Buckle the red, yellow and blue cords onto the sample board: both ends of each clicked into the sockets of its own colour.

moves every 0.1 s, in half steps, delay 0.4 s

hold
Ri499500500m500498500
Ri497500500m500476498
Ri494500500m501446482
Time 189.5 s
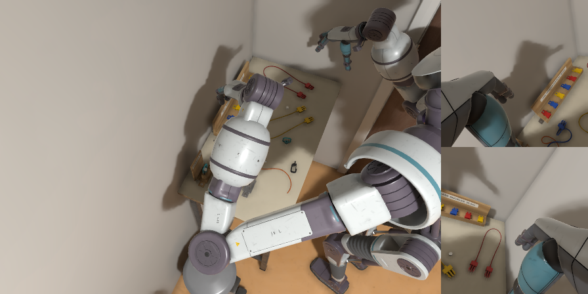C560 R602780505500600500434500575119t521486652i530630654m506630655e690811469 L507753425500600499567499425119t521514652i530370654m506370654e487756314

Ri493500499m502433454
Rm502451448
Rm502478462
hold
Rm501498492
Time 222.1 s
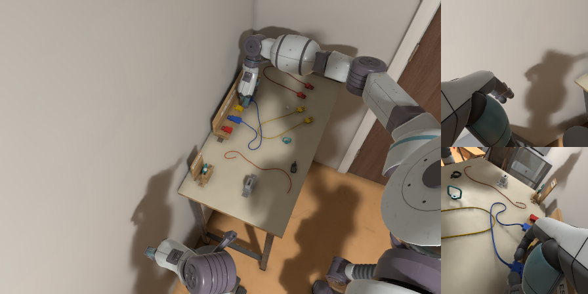C560 R521832494507600504451507413016t525531633i527580635m509555578e617756460 L465753303501600499590499457119t521514652i530370654m506370654e490756192

R507502500t500511500i501495500
Rt500509500i500495500
R496500500t500498499i500497499m500500499
R491500504t501506495i502487494m500500497
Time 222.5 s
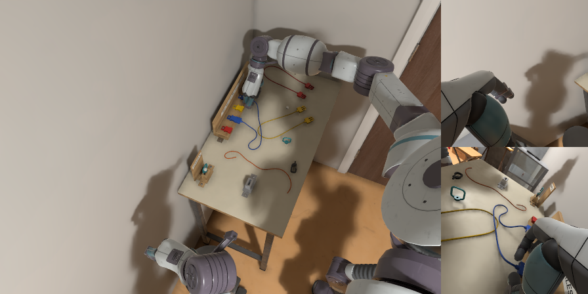C560 R525833493502600501449502414011t524534633i526578636m509554592e623757460 L466753303501600499590499457119t521514652i530370654m506370654e490756192

R486500504t500498500i500499500m499500500
R483500506t500502501m500500501
R479498511i500500501
R474500514t499509496i502491495m500500498
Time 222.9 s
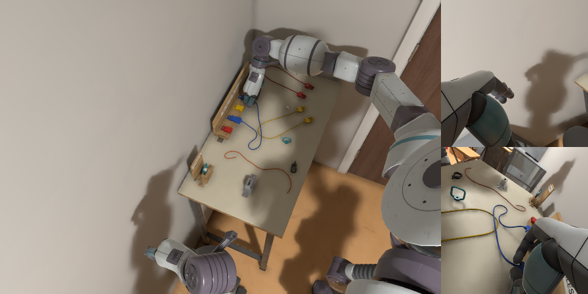C560 R525833493500600500449500414001t524541633i527571635m509554593e625757460 L466753303501600499590499457119t521514652i530370654m506370654e490756192

R474500514t500515492i503484491m500499496
Rt499511495i502487493
Rt498505497i501491495m500500496
Rt497504499i500492497m500500496
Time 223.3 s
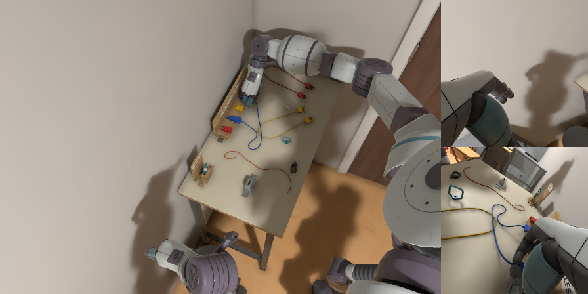C560 R523833494501600500449500414000t527544632i528569635m509554593e622758460 L466753302500600499590500456119t521514652i530370654m506370654e490756192

R480500510i499493497
R487500509t496498500i499499498m500499500
R492502505498502501500t496490502i498511500m500500504
R499502503t496483503i497519500m500501507
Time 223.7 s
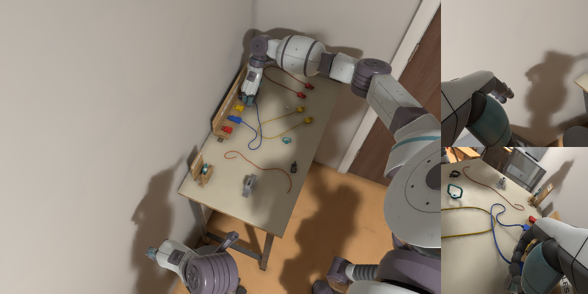C560 R523833494500600500449500414000t529546631i530568635m509554588e621758460 L466752302500600500590500457119t521514652i530370654m506370654e490756192

R504498500t496483503i496521501
R504490495t497486502i496519501
R512480492t499496499i498508500
R537468483499498498500t500500499i500501500e552474512
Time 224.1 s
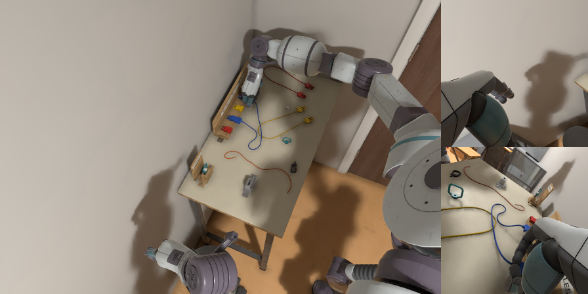C560 R523834494499600500449500414000t528543632i528570633m509553588e622758460 L466753302500600499590499457119t521514652i530370654m506370654e490756192

R565464472500494500500i500497501
R592474462500480500500i500497500
R607486455500462500500
R612498452499448498500
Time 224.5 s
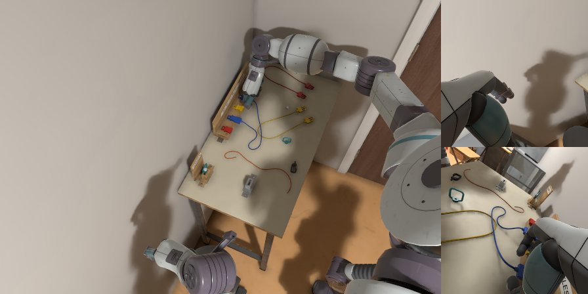C560 R525831493500600500449500414025t524527634i525591635m509554593e625757460 L465753302501600499590499457119t521514652i530370654m506370654e490756192

R614506451497440499500e559458503
R612518452499436498500e549462502
R607528455499434498500e542468499
R593534460498438497500
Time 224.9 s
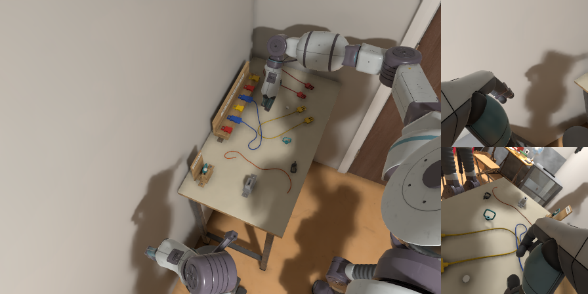C560 R545826484500600501467501406022t524528633i525588635m509554593e644749463 L466753303501600499590499457119t521514652i530370654m506370654e490756192

R573528470498448497500
R550522478498464497500
R531512485499480498500
R516504495499490498500
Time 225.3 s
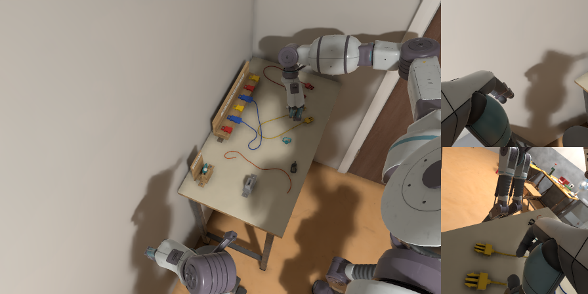C560 R568830474499600501513501401022t524528633i525588635m509554593e656740463 L466753302501600499590499457119t521514652i530370654m506370654e490756192

hold
R499502498
hold
hold
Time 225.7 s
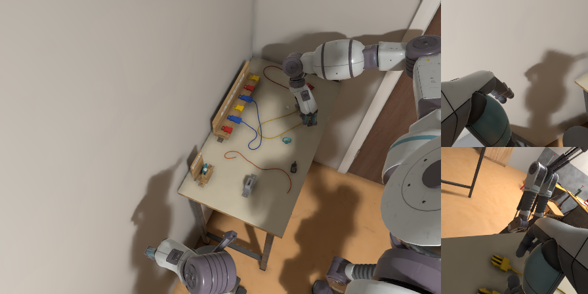C560 R578834470499600500536500407022t524528633i525588635m509554593e660737462 L465753303501600499590499457119t521514652i530370654m506370654e490756192

hold
R504506500502498499500
R511514498i500498500
R509522496500496500500t500504500i501495500
R508526497
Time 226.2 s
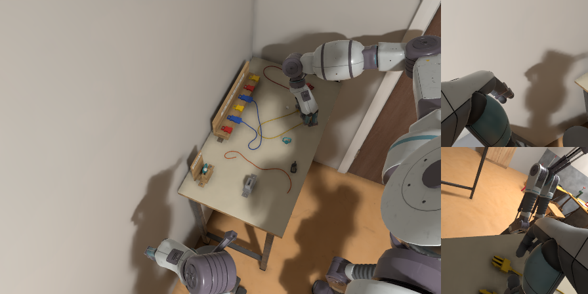C560 R578834470500600500536500407022t524528633i525588635m509554593e660738462 L465753303501600499590499457119t521514652i530370654m506370654e490756192

R505524497t500504500i501495500
R503516501i500495501
R500508500t500502500
R500504500t500502500i500495500
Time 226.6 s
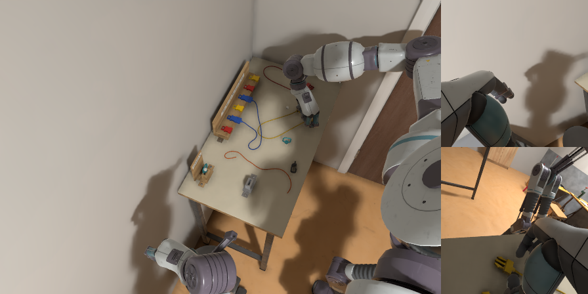C560 R579836470500600500537500407022t524529633i525587635m509554593e660738462 L466753303501600499590499457119t521514652i530370654m506370654e490756192

Rt500503500i501494500
Rt500504500i501494500
Rt500501499i500498499
Rt501505498i501496497m500500497
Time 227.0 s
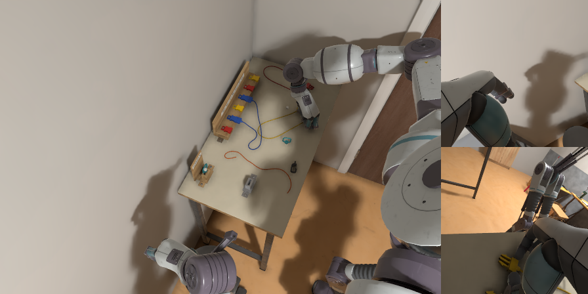C560 R580840469500600500538500408014t524533634i526580636m509554593e659740462 L466753303501600499590499457119t521514652i530370654m506370654e490756192

Rt501508496i501492495m500499496
Rt501509496
Rt501510496i502490496m500500496
R500498500m500500496
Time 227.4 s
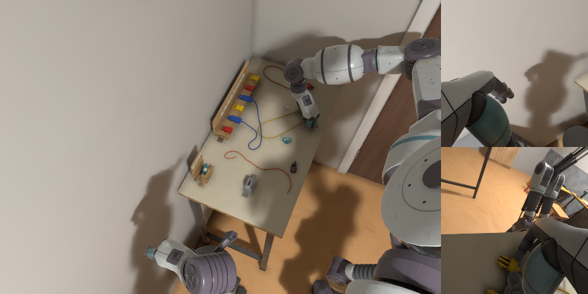C560 R580840469500600500538500408011t524534634i526577636m509554593e659740462 L466753302501600499590499457119t521514652i530370654m506370654e490756192

R500482500m500500496
R500458500m500500496
R500422500500510500500
R498396501500524500500m500500496
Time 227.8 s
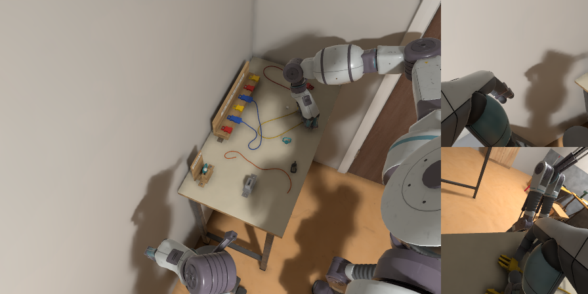C560 R580840469500600501539500408009t524536633i526577635m509554588e659740462 L466753302501600499590499457119t521514652i530370654m506370654e490756192

R491382504500546500500
R482380505498564501500m500501497
R469384511498574501500
R458394513497578502500
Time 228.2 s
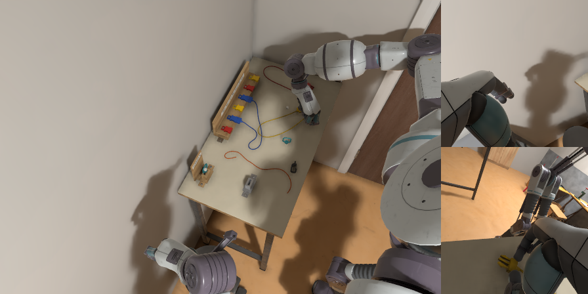C560 R580831469500600500536500407009t524536633i527577636m509554583e662734462 L465753303501600499590499457119t521514652i530370654m506370654e490756192

R453426516497580502500t501509497m500501499
R453458516498580504500
R453484516498580504500
R454494520499582503500e521462489
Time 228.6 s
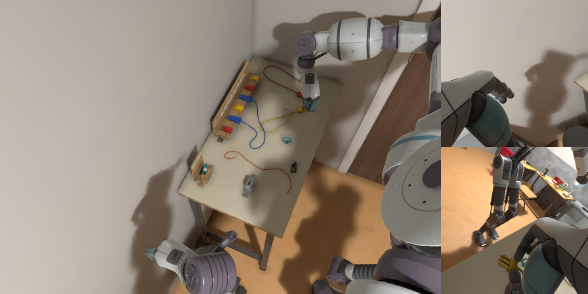C560 R576806470501600502494502400009t524536633i527577636m509555580e670716462 L466753303501600499590499457119t521514652i530370654m506370654e490756192

R455500522499582503500e517462489
R457500523500580504500e517464489
R464502521500572504500e507466493
R465496523502566503500
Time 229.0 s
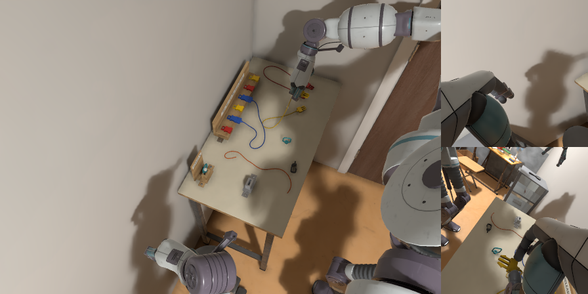C560 R566795474501600500440501420010t524536633i527576636m509556579e675704460 L465753303501600499590499457119t521514652i530370654m506370654e490756192

R471502521501560502500
R475500521502552503500
R478500521502548503500
R481500522501548502500
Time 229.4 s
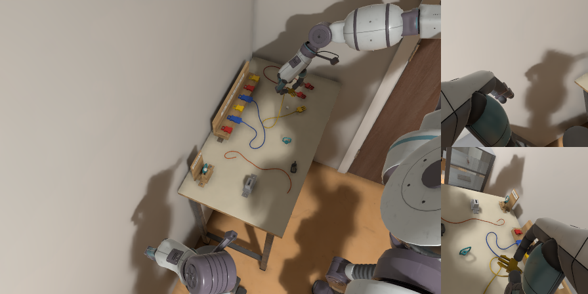C560 R557795478501600500406501466010t524536633i527576636m509556579e678697458 L465753303500600499590499457119t521514652i530370654m506370654e490756192

R482500524501548502500
R485500524501548502500e499516503
R486500526501548502500
R487500532501554502500
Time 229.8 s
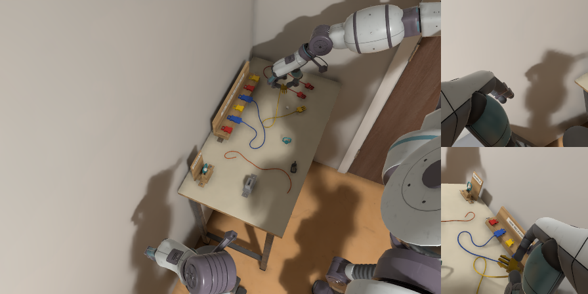C560 R552795482501600500400501501010t524536633i527576636m509556579e676693458 L465753303501600499590499457119t521514652i530370654m506370654e490756192

R489500538501564502500
R489498543503570501500
R491500546503576501500
R496508550502580499500
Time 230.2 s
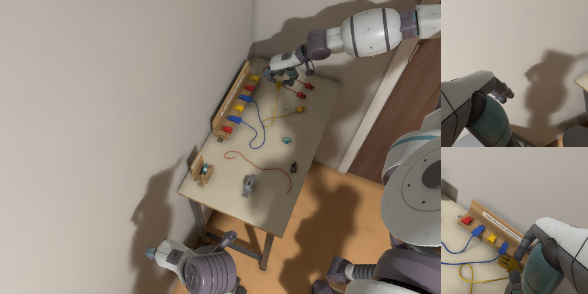C560 R548795488501600499408501540010t524536633i527576636m509556579e676696459 L465753303501600499590499457119t521514652i530370654m506370654e490756192

R499522550502580499500
R498546549502580499500
R498578549502582499500
R495604548501580497500e412648492
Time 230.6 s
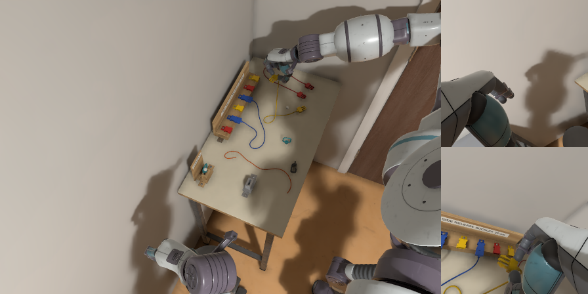C560 R546795497500600499439501580010t524536633i527576636m509556579e673708461 L466753302500600499590499457119t521514652i530370654m506370654e490756192

R491618546502576496500e402638484
R487612539502566496500e403618479
R485596529503548498500
R486570519503528498500
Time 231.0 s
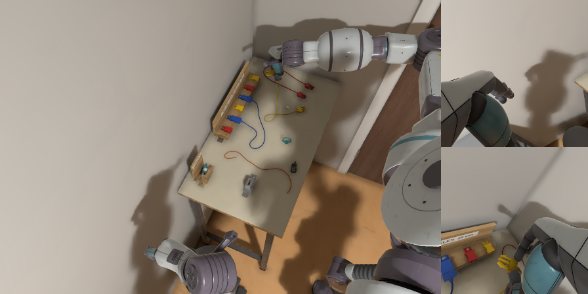C560 R546804508499600499495501600010t524536633i527576636m509556579e662734462 L466753302500600499590499457119t521514652i530370654m506370654e490756192

R489544512
R493520507
hold
R500504500
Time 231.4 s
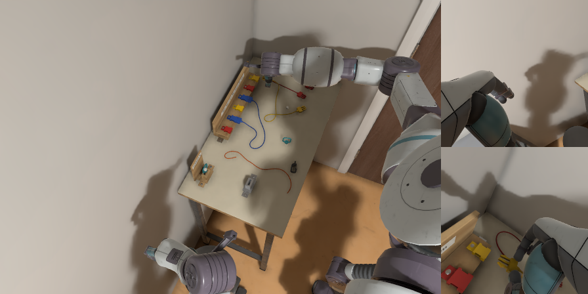C560 R544827516499600499541502591010t524536633i527576636m509556579e644758459 L465753303500600499590499457119t521514652i530370654m506370654e489756192

hold
hold
R498500501500502500500
R496500505497504499500
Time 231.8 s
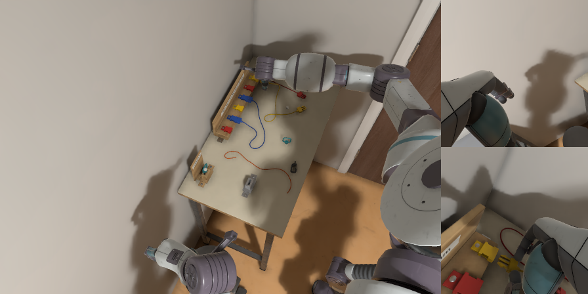C560 R543833518500600500545500589010t524536633i527576636m509556579e639763457 L466753303500600499590499457119t521514652i530370654m506370654e489756192

R494500506496504500500
R493500504
R494498502
R494498499
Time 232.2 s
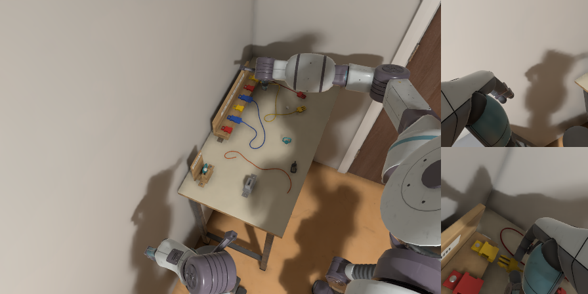C560 R543833518500600500545500589010t524536633i527576636m509556579e638763457 L466753303501600499590499457119t521514652i530370654m506370654e489756192

R496498500
R494498502
R493498504
R492502505
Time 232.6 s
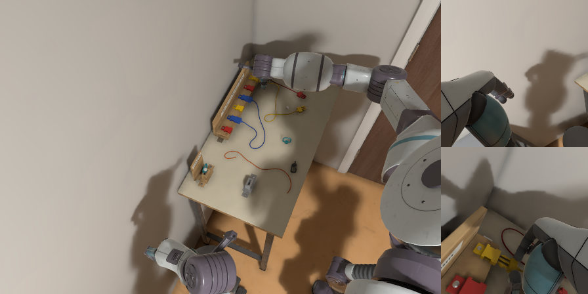C560 R541833519500600498547502588010t524536633i527576636m509556579e636764457 L465753303501600499590499457119t521514652i530370654m506370654e489756192

R491502504
R489500505
R489500505
R489500505
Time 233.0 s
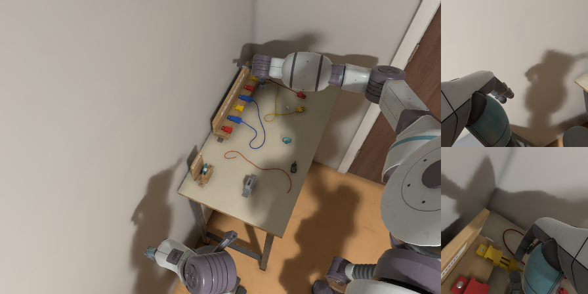C560 R540832519500600498547502588010t524536633i527576636m509556579e635764457 L466753303501600499590499457119t521514652i530370654m506370654e489756192

R491500504
R491500504
R492500503
Rt502509497
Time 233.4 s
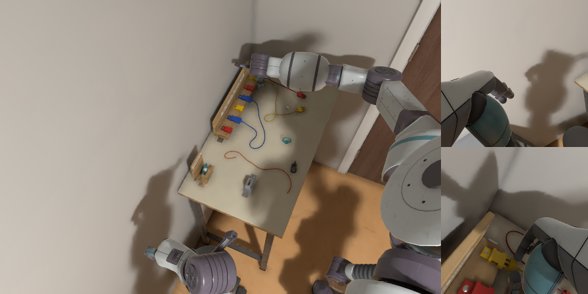C560 R538833521500600498547502588010t524536633i527576636m509556579e632765457 L466753303500600499590499457119t521514652i530370654m506370654e489756192

hold
hold
hold
hold
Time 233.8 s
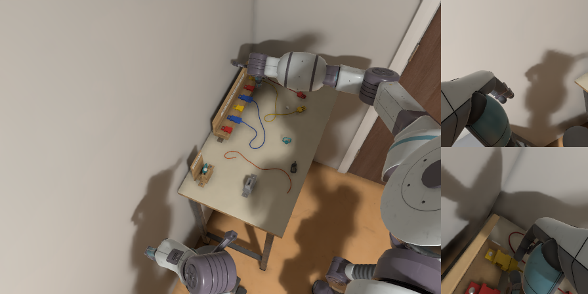C560 R536833521500600498547502588010t524536633i527576636m509556579e630766456 L466753303500600499590499457119t521514652i530370654m506370654e489756192

R494500502t503513495i502487493
R492500503t504522490i504478487m500499502
R489500505t505531483i506471480m500500501
R484500508t505532483i507470480
R479500508t506533482i507469479m500500499
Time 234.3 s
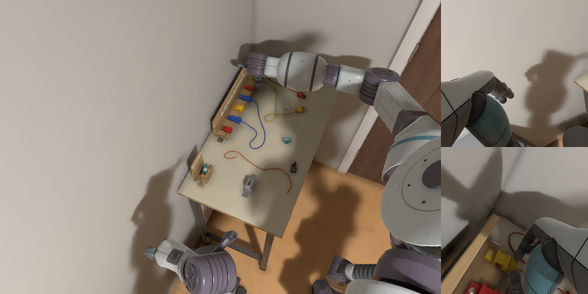C560 R536833521500600498547502588010t524536633i527576636m509556579e630766456 L466753303500600499590499457119t521514652i530370654m506370654e489756192

R475500509t505532482m500500499
R472502511
R473502513
R476502511
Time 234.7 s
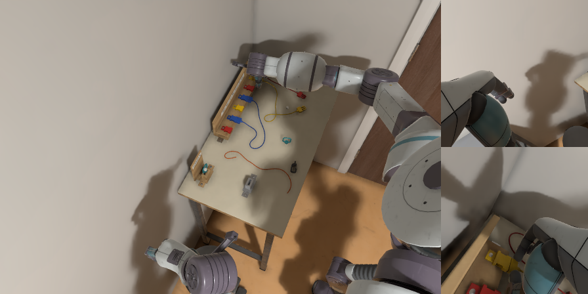C560 R536833522500600498547502588009t523536633i526577636m509556580e629766456 L466753302500600499590499457119t521514652i530370654m506370654e489756192

hold
hold
R489504505t508525487i505475485
R496504500t503509497i502491496
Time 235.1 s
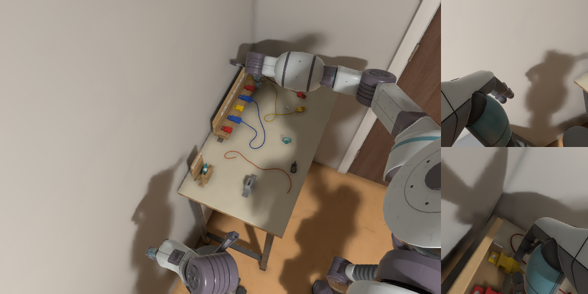C560 R534832522500600498548502588009t518537634i526577637m509556579e627767456 L466753302500600500590500457119t521514652i530370654m506370654e489756192

R501504497t500499500i499500500e508492505
R504502495i499501500
R508496495t500498500
R516486492i500501500
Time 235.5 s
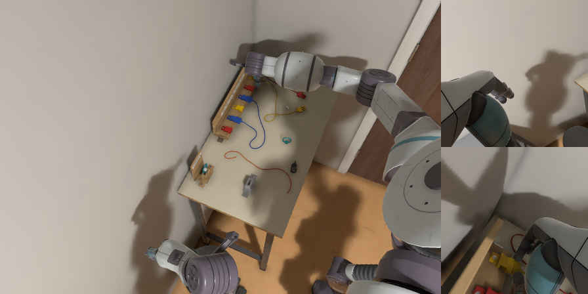C560 R534832522500600498547502588009t517537634i527577637m509556579e627767456 L466753302500600499590500457119t521514652i530370654m506370654e489756192

R540472481500502500500t500496500i500502499
R569464470500504500500t502494500i499507499m500499504
R593476460500510500500t504492500i499509498m500499508
R608492454499518498500t505495500i499507499m500498509e599450506
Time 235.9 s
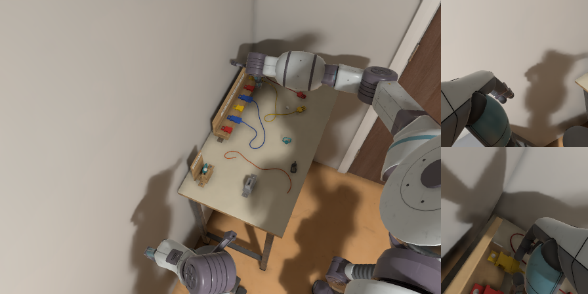C560 R535832522500600498547502588011t517536634i526579637m509556579e629765457 L465753302501600499590499457119t521514652i530370654m506370654e490756192

R614512451499524498500t504498500m500500508e592448503
R610524453499528498500i500501500m500500506e578452500
R595534458499528498500t502501500
R575530469501524497500
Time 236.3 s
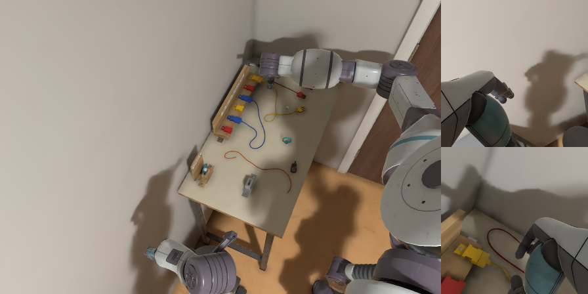C560 R551826514499600499552501586021t520529633i525586636m509554585e644760458 L466753302501600500590499457119t521514652i530370654m506370654e490756192

R553520478499518498500m500500501
R532510487499510498500
R514504496
R504502500
